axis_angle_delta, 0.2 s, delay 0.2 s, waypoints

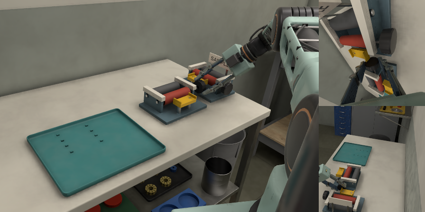R 755 -128 65, 34 58 -74, -68 -39 -62, 47. Camera -166 258 517, 84 -20 -50, -19 -98 7

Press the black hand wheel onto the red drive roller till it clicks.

position: -0.3 0.3 -0.1; rotation: 0.07 -0.10 0.99 0.5; gripper: 3.7
